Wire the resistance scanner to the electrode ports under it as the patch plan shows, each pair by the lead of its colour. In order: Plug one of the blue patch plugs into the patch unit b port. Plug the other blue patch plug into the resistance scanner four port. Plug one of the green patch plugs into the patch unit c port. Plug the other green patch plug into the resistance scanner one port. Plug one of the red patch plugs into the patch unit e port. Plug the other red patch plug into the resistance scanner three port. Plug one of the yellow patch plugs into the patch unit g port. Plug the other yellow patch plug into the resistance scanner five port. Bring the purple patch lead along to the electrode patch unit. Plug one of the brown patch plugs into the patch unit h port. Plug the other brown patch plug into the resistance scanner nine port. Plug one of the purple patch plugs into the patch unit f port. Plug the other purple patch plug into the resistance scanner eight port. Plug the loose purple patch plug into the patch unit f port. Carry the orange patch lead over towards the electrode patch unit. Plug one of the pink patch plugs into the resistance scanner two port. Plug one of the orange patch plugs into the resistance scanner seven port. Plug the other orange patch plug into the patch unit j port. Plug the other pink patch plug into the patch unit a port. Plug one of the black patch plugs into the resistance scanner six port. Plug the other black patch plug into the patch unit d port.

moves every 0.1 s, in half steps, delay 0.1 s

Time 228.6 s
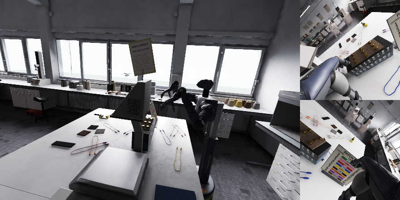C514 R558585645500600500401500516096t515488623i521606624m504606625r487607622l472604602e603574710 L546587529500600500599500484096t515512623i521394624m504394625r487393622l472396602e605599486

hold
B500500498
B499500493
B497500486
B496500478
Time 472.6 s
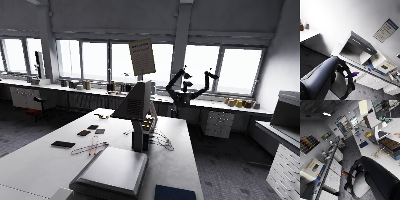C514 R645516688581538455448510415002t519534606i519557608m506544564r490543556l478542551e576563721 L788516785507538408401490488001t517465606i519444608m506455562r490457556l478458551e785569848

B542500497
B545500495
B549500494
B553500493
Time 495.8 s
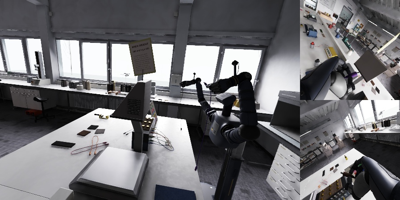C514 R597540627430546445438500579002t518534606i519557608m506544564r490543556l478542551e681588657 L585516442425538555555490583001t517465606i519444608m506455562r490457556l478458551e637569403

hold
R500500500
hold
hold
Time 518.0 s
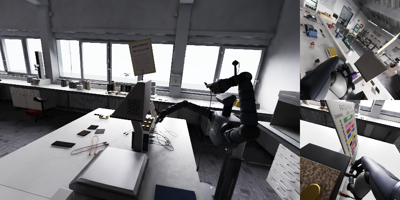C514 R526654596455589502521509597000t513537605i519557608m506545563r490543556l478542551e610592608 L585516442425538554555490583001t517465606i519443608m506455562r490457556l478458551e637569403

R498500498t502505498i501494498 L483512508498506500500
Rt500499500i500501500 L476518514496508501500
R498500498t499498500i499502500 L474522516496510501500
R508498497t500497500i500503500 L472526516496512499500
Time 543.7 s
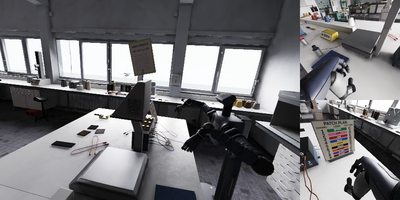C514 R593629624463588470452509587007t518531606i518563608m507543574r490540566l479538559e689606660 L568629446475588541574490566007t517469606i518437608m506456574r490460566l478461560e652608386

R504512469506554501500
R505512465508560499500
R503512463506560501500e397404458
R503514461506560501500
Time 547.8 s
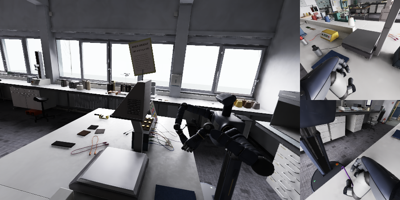C514 R610682532543588522529509405014t517526606i517568608m507544574r490540566l479538559e608599606 L568629446475588541574490566007t517469606i518437608m506456574r490460566l478461560e652608386

R500514500
R500506500
hold
R500502502
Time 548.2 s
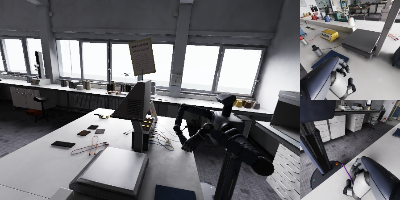C514 R610685532542588521529509405014t517526606i517567607m507544574r490540566l479538559e607601605 L568629446475588541574490566007t517469606i518437608m506456574r490460566l478461560e652608386

hold
hold
R501502508
R500502516
R500502530i500500501
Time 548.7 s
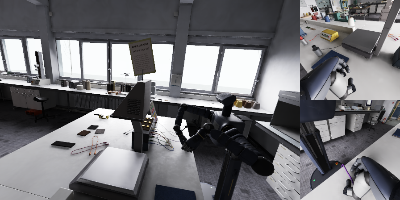C514 R610685533542588521529509405014t517526606i517567607m507544574r490540566l479538559e607601606 L568629446475588541574490566007t517469606i518437608m506456574r490460566l478461560e652608386

R500502542500502500500
R499502553500506500500
R499502563500510500500
R500502569500514500500
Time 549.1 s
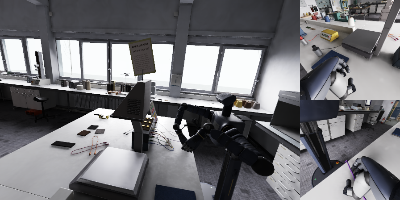C514 R610685539543588520528509404014t517526606i517567607m507544574r490540566l479538559e610600613 L568629446475588541574490566007t517469606i518437608m506456574r490460566l478461560e652608386

R500502571502514500500
R500502569502514500500e539510561
R500502569502514498500e543514563
R498502571500514498500e545516558
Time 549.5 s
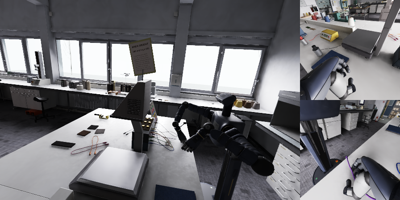C514 R609685555544588516517509402014t517526606i517567608m507544574r490540566l479538559e618600626 L568629446475588541574490566007t517469606i518437608m506456574r490460566l478461560e652609386

R498502571500514500500e551518559
R498502569502514500500i499501501e550518554
R498502569502514500500e547508544
R494502570500514500500e548508542
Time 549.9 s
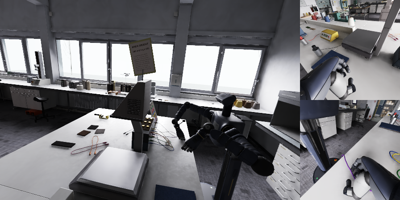C514 R609685569546588511506509401014t517526606i517568608m507544574r490540566l479538559e629603638 L568629446475588541574490566007t517469606i518437608m506456574r490460566l478461560e652609386

R492502570500514500500e548522540
R488504570502514500500e543518532
R487504568502514500500i500499500
R485502569502512500500
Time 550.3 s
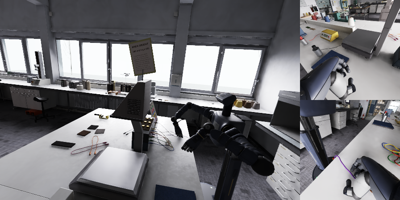C514 R607685583547588505496508400015t517526606i517568608m507544574r490540566l479538559e639606647 L568629446475588541574490566007t517469606i518437608m506456574r490460566l478461560e652608386

R483502567502512498500
R479504568500512498500
R479502568500512500500
R479502566502512500500l500501501
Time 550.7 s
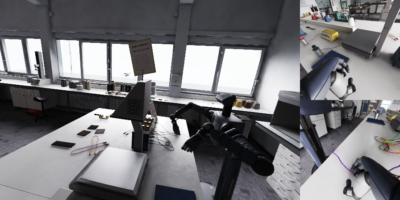C514 R603685597547588501486508401014t517526606i517567608m507544574r490540566l479538559e645607650 L568629446475588541574490566007t517469606i518437608m506456574r490460566l478461560e652609386

R477502564502514500500
R471502563502512500500
R469502563500512500500
R466502559500512500500
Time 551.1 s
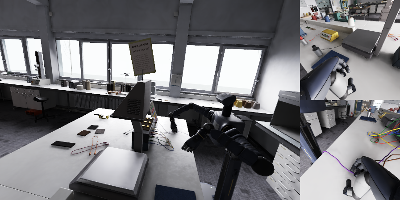C514 R598685611547588497477509403014t517526606i517567608m507544574r490540566l479539560e647609652 L568629446475588541574490566007t517469606i518437608m506456574r490460566l478461560e652609386

R461502556502512500500i500500499
R457502553502510500500
R457502551500510500500
R455502551500510500500
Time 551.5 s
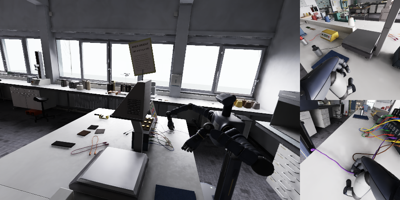C514 R590685623547588493469509405014t517526606i517567607m507544574r490540566l479539560e643611650 L568629446475588541574490566007t517469606i518437608m506456574r490460566l478461560e652609386

R456502549500512500500r499500500
R465502541502510500500
R476502530502506500500
R484500516
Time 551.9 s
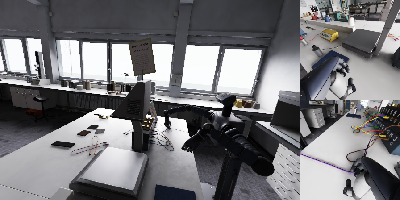C514 R581685632546588489462509408015t517526606i517568607m507544574r490540566l479539560e636615645 L568629446475588541574490566007t517469606i518437608m506456574r490460566l478461560e652609386

Ri500499500r501500500
Ri499499500
Ri499498500
L499502506500502500500t501503500i500498499
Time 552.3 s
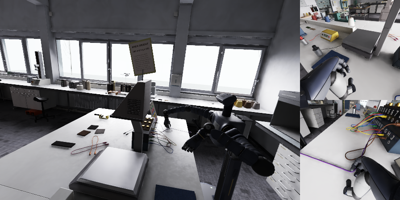C514 R580685634546588489462509408015t517526606i518569608m507544574r490540566l479539560e634616643 L569629446475588541574490566007t517469606i518437608m506456574r490460566l478461560e651609386

R494502503 L502504526500510500500
R498504502i499498499 L505506550500522500500t500502500i500498500
R499504506 L510508581500536500500
Ri499499499 L515512607500544500500
